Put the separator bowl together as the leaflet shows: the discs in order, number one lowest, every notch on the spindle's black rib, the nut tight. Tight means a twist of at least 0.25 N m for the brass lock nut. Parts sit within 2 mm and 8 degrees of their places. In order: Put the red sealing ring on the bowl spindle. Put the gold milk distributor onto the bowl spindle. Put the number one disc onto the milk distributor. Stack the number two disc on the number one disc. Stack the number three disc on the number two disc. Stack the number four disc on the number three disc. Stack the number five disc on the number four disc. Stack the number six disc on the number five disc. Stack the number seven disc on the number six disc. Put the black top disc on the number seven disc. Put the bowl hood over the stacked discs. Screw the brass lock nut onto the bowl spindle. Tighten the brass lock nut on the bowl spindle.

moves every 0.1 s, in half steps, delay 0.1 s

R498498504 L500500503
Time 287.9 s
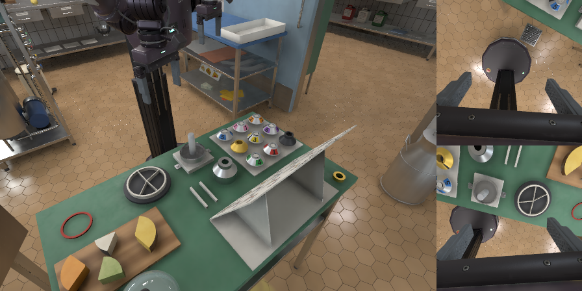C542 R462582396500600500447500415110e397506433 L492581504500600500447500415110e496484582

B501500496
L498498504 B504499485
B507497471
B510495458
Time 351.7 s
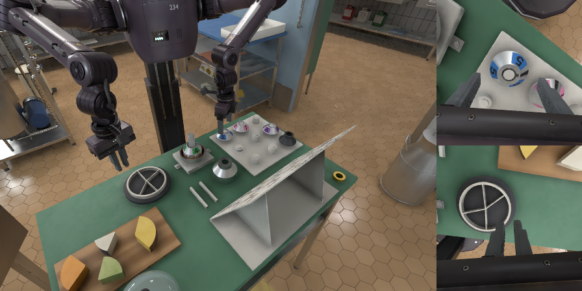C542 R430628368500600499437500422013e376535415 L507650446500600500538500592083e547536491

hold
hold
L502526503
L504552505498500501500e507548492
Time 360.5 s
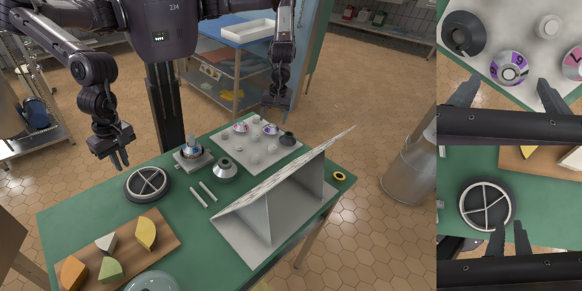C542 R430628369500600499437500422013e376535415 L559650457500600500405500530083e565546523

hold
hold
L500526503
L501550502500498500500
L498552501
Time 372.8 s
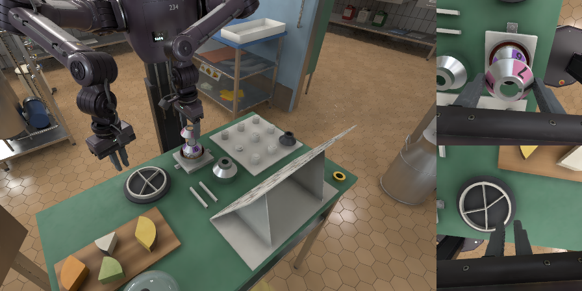C542 R430628369500600499437500422013e376535415 L475635416500600500438500579070e519539471

L502554503
L501552504
L501546504499500498510
L500526503
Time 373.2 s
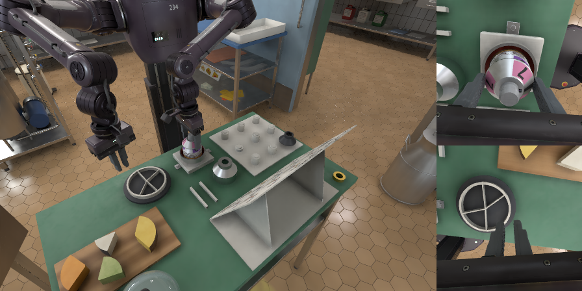C542 R430628368500600499437500422013e376535415 L475647416501600500438500579070e518547469

L500506503
hold
hold
hold
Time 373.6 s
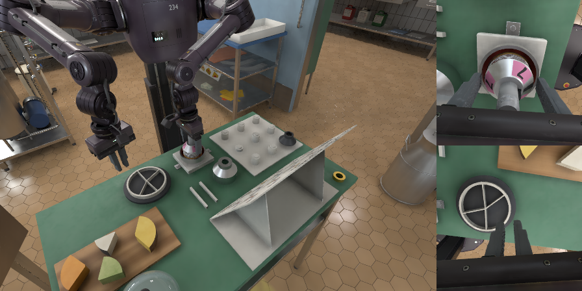C542 R430628368500600499437500422013e376535415 L475651416501600500438501579080e517549468

hold
hold
L501466504
L504430505500502500500e506456508
L516408505500504500500e514442515
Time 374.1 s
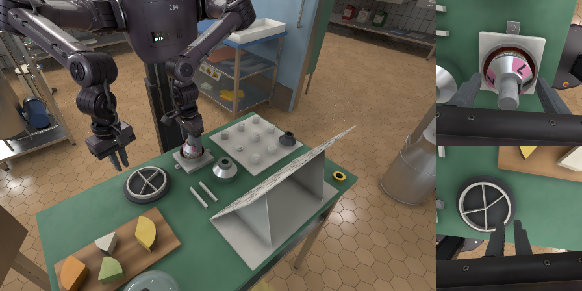C542 R430628368500600499437500422013e376535415 L475645416501600500438501579080e518547469

L536406510500508500503e525442523
L571438521501518502500
L605476528501526502500
L620502529500528500500
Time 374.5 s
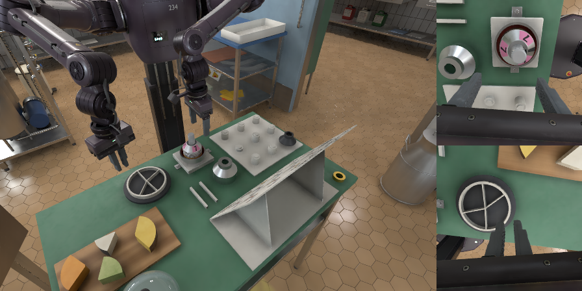C542 R430628368500600499437500422013e376535415 L490630419501600499449501586083e530534478

L620512529502528499500
L616516530502530499500e550492542
L614516531500530500500e547492545
L614516531500528500500e543500543
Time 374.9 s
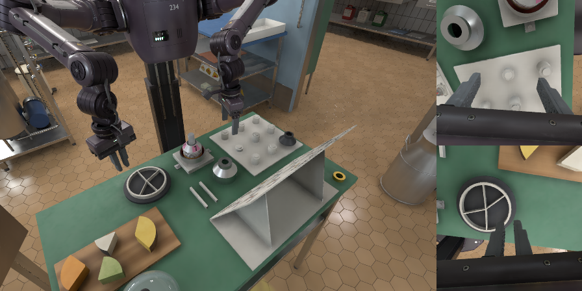C542 R430628368500600499437500422013e376535415 L514632424501600500468501595083e540532486

L617518531500528500500e543512543
L619518530500528500500e544528542
L619520530500528500500e540534540
L617520531500530500500e533536533
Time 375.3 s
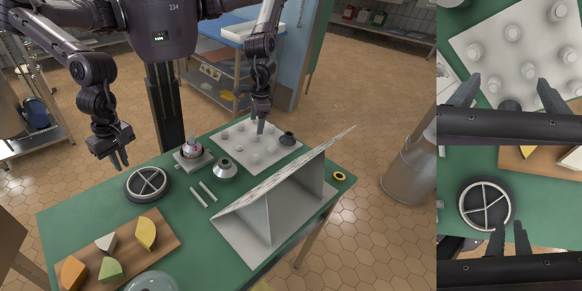C542 R430628368500600499437500422013e375535415 L540637430500600500489500599083e551535497

L616518530500530500500e527530532
L613520529499530498500e520530523
L605524528500528497500e513536510
L573536520502524499500e506542498
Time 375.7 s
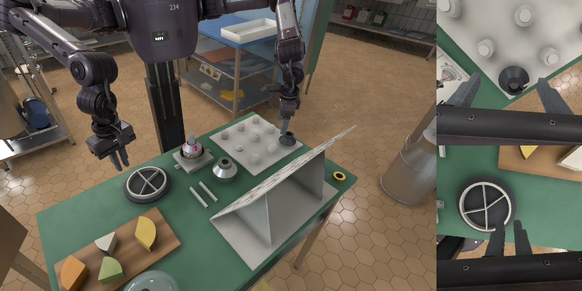C542 R430628369500600499437500422013e375535415 L566642436500600500512500599083e558541505

L536544510500520500500
L511528504
hold
L497498502499500498500
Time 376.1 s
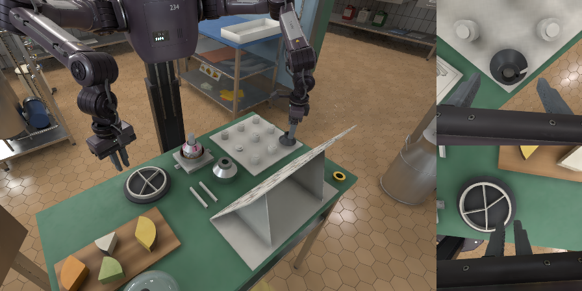C542 R430628368500600499437500422013e375535415 L574649438500600500523500597083e559548506

hold
L498504501
L497530500500498500500
L496556501
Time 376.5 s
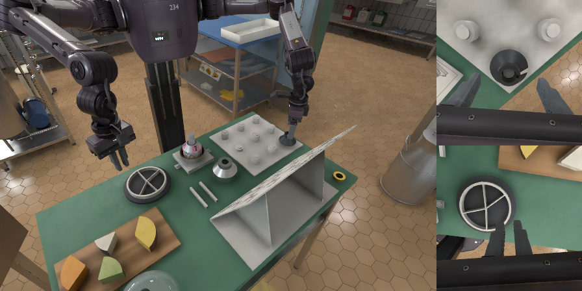C542 R430628369500600499437500422013e375535415 L574652438500600500523500597083e559549505

L497556502500498500500
L498544501
L500522503
L498504504
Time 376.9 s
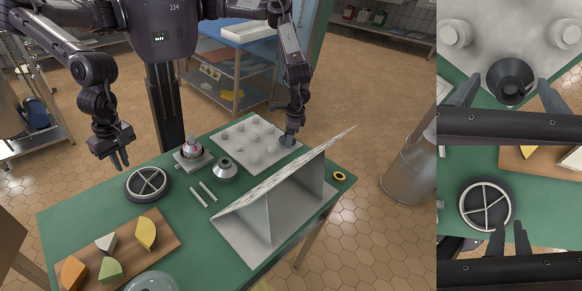C542 R430628368500600499437500422013e375535415 L573662438500600500522500598083e558554502

hold
L500498503500500500474
hold
hold
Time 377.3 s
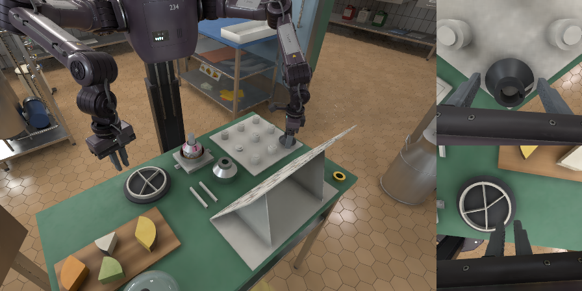C542 R430628369500600499437500422013e375535415 L573662438500600500522500598083e558555502

hold
hold
hold
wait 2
L497478502
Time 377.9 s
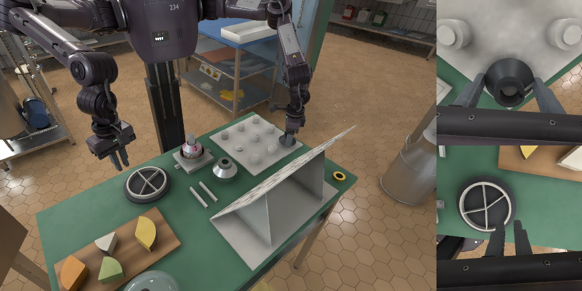C542 R430628369500600499437500422013e375535415 L573662438500600500522500598070e558555502

L494456502500498500500
L482438499500494500500
L461430495500490500500
L426442486500482500500
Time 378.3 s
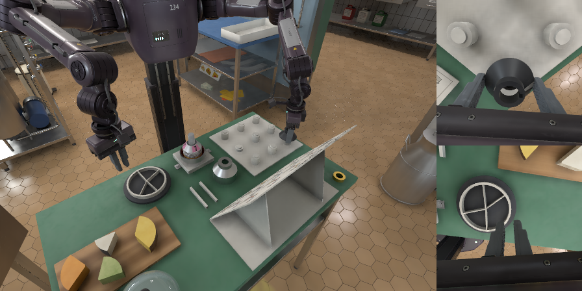C542 R430628369500600499437500422013e375535415 L572654437500600500520500598070e559551505

L399462479500474500500e486482478
L385470475500472500500
L385470475501472502500
L386472476501470502500
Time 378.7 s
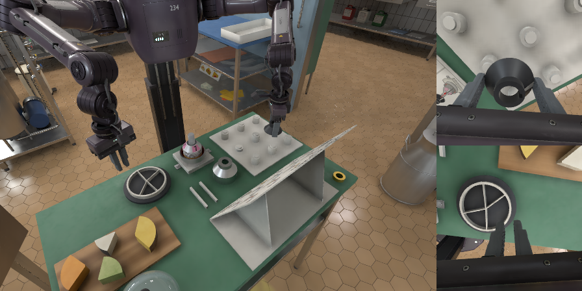C542 R430628369500600499437500422013e375536415 L548642432501600499499501600070e556546501

L387472478500470500500e464484450
L387470478500470500500e456474446
L386470476500470500500e447470445
L386472476498472501500e445482444
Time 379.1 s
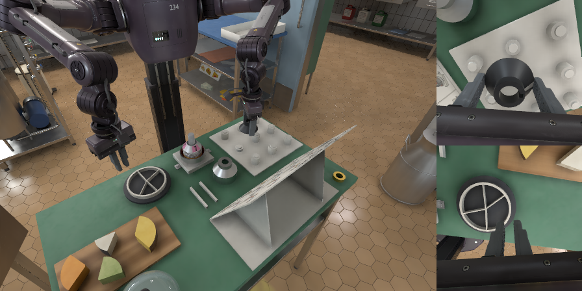C542 R430628368500600499437500422013e375535415 L526637427501600500479500598070e550542493

L388470475498472501500e439478446
L386474476501470502500e430482445
L387480478500470500500e421482447
L389486477498470501500e419490451
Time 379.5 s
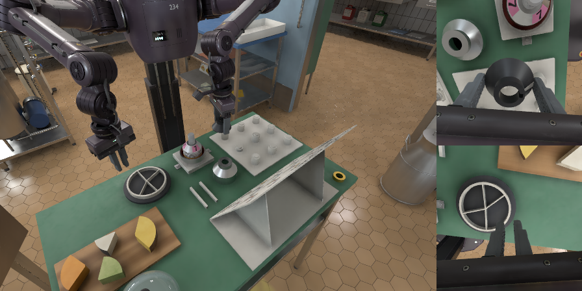C542 R430628368500600499437500422013e376535415 L500631421501600500458500591070e537537481

L395492478498472501500
L421510485500480500500
L454524492500488500500
L482516499
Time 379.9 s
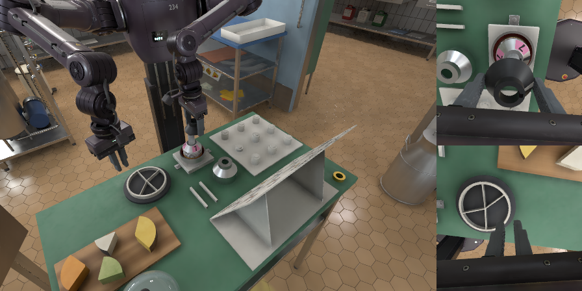C542 R430628368500600499437500422013e376535415 L478631416501600501441500580070e521538472

L497504502498498501500
hold
hold
L501518504500502500500
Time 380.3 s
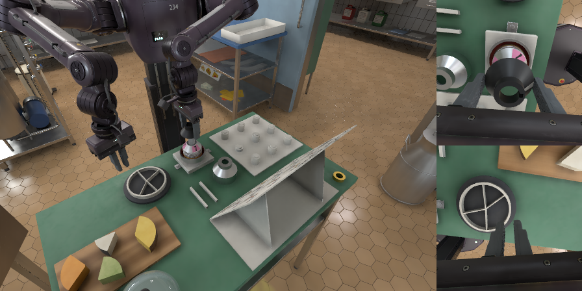C542 R430628369500600499437500422013e376535415 L475633416501600500438500579070e519539471

L501540504
L502550503500502500500
L502550503
L501548504
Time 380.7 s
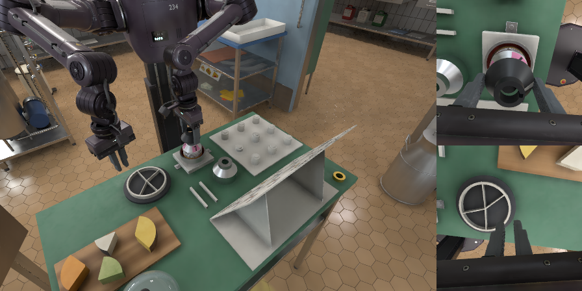C542 R430628368500600499437500422013e376535415 L476642416501600501439500580070e518546469

L501544504500500500510
L500524503
L500506503
hold
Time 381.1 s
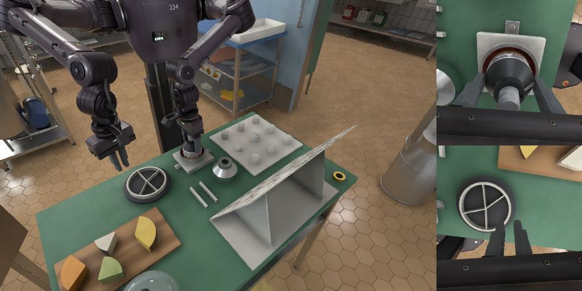C542 R430628368500600499437500422013e376535415 L475649416501600501439500580072e517549469

hold
hold
hold
L501468504e496478501
L504436505
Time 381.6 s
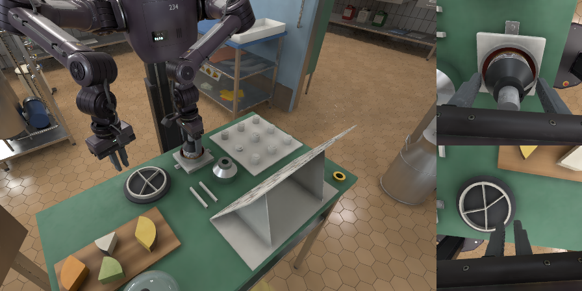C542 R430628368500600499437500422013e376535415 L475650416501600501439500580080e518549469

L513414510
L526408521e529438525
L556438540e549440538
L583478560e573466550
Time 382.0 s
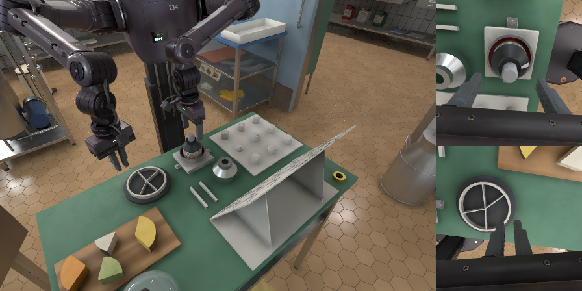C542 R430628368500600499437500422013e376535415 L478633418501600500439500580080e522538472

L592510568500500503500e583492555
L594524567
L588530566
L582534561
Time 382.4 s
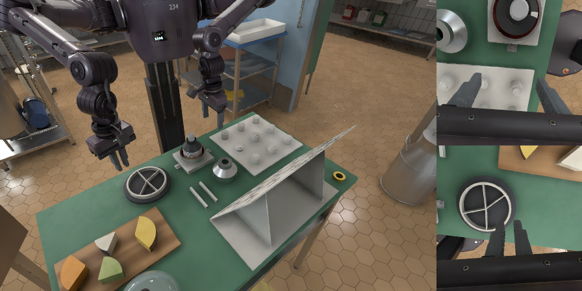C542 R430628368500600499437500422013e376535415 L498632431500600500439500580080e540533485

L565528549
L546518538
L526510521
L508502507
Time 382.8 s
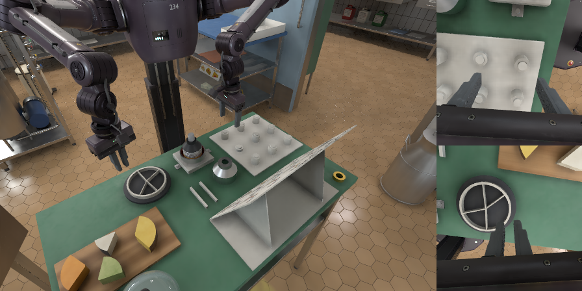C542 R430628369500600499437500422013e375535415 L513639442500600500439500580080e551536496

hold
hold
hold
hold
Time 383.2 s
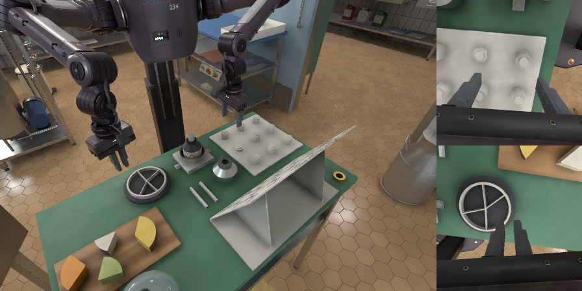C542 R430628368500600499437500422013e376535415 L514639442500600500439500580080e552536497

B505501495
B514502485
B524503475
B532503468
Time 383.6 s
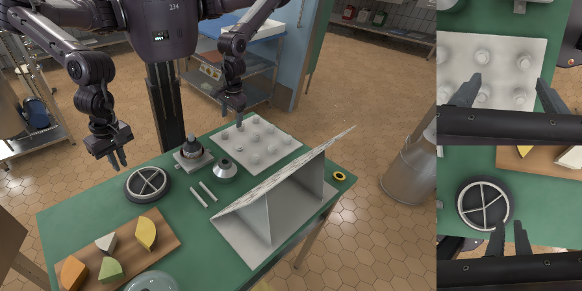C542 R428627367500600499436499423013e375535414 L513639439500600500441500581080e553536492

B537504462
B540504458
R496496505500500500500 B541504458
B540505463
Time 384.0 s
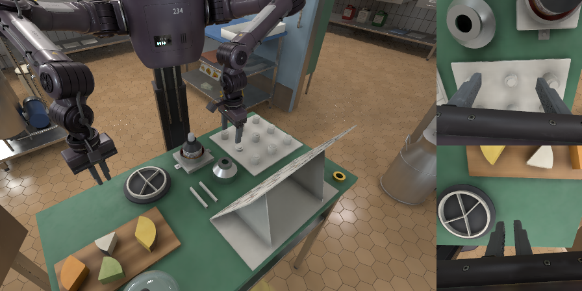C542 R419628355500600500427500432013e371535409 L512639416500600500451499587080e556536466

B537505471
B529503476
B519501480
B508500488
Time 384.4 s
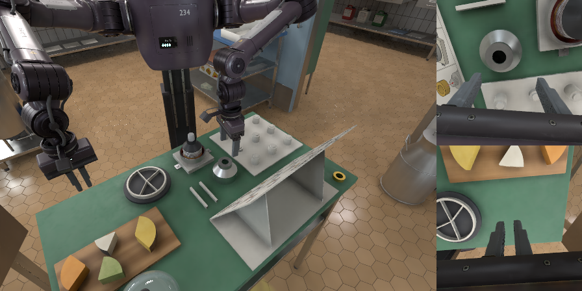C542 R411627346500600499421499439013e369536402 L509638398500600500460500592080e555537438

hold
hold
hold
hold
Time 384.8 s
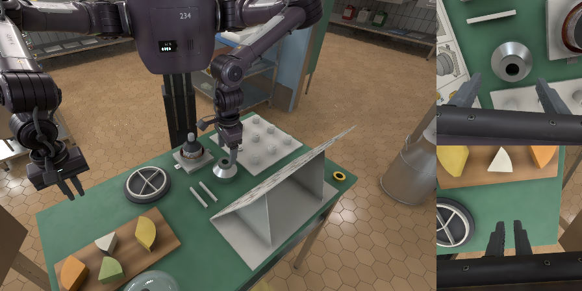C542 R408627344500600499420499440013e366536401 L507638394500600500461500592080e555536434

hold
hold
hold
hold
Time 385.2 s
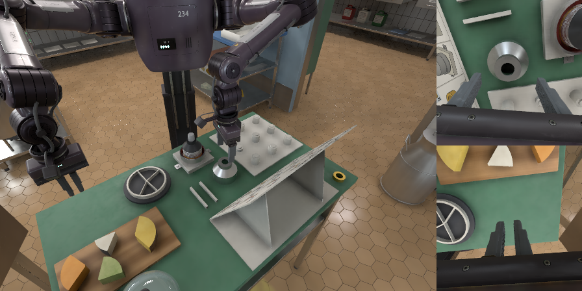C542 R407627345500600499419499441013e368537402 L507639395500600500462500592080e554537434

hold
R494502499 L490518500499498498485
L490536497499494498500
L498530494
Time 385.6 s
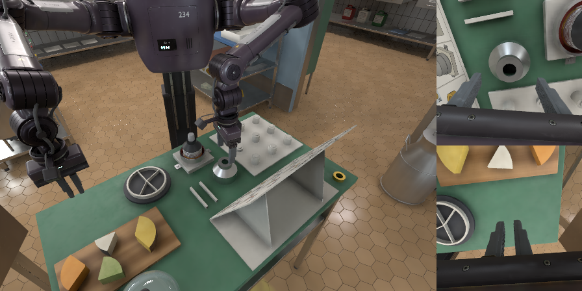C542 R407627345500600499420499441013e368536401 L506640395500600499461501592080e554538434

hold
hold
hold
hold
